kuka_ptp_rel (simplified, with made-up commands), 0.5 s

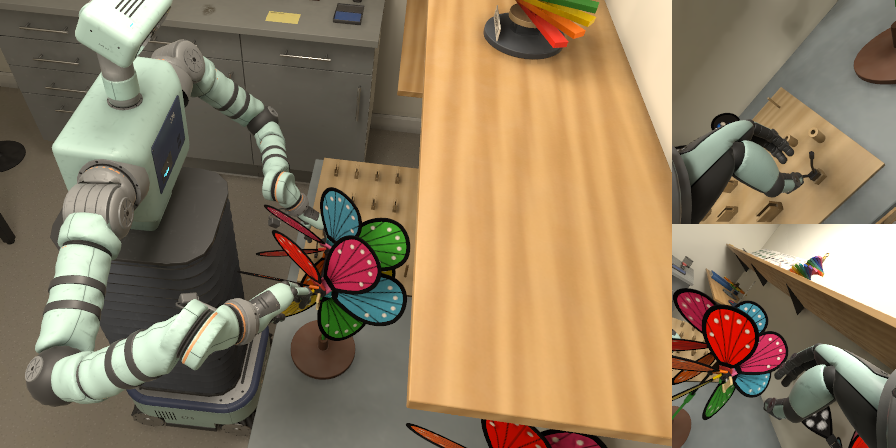R joints 7 78 30 102 142 -86 1, 411 -404 1227, 25 35 -90, 70 58 41, 26, tips 13 20 104, 20 59 106, 5 58 105. L joints 35 28 -60 112 39 -105 104, 401 52 850, 0 0 -100, -100 4 0, 22, tips 13 -22 104, 20 -57 105, 5 -57 106. Torso joints 313. Base. Camera 507 -881 1994, -4 66 -75, 99 10 3

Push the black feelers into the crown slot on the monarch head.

R: GRIP(25.6)
L: PTP_REL {A1 -1.24, A2 -0.74, A3 -3.63, A4 -6.63, A5 -7.01, A6 9.13, A7 -1.41}
L: GRIP(8.9)
L: SET_thumb({thumb_x 0.5, thumb_y -7.2, thumb_z -0.6})
L: SET_index({index_x 0.1, index_y 6.7, index_z 0.1})
L: SET_middle({middle_x 0.3, middle_y 10.2, middle_z -0.4})
